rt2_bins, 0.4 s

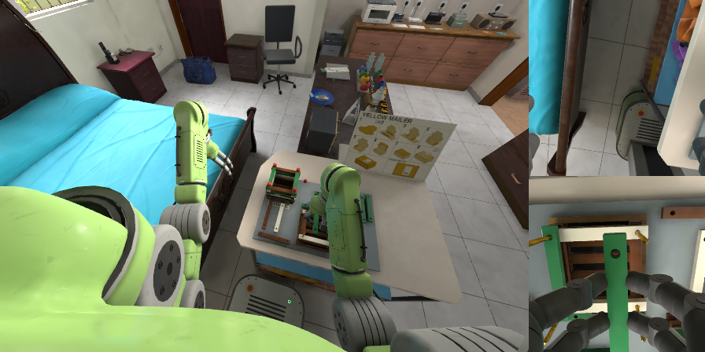R 396 -97 159, 0 -1 -100, -1 100 -1, 11, tips 18 -13 146, 18 14 146, -18 15 145, -18 -13 145. L 471 347 214, 0 0 -100, 18 -98 0, 126, tips 18 74 147, 18 -74 147, -18 -74 147, -18 74 147. Base. Camera 102 21 782, 56 16 -81, 27 -96 0

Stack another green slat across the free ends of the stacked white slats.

0 126 136 120 128 128 129 255 128 128 128 128 128 128 128 128 128 128 128 128 128 128 128 128 128 128 0 128 128 128 128 128 128 128 128 128 128 128 128 128 128 128
